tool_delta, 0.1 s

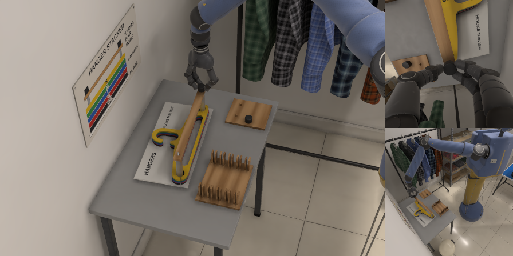R -12 1554 1805, 1 100 0, -85 1 53, 21, tips 0 -23 176, 15 22 177, -15 19 177. Base. Camera 2504, -2 71 71, 100 3 0

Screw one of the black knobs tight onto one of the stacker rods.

R503500500500500556485t500515495i500488496m500489496 B500500500
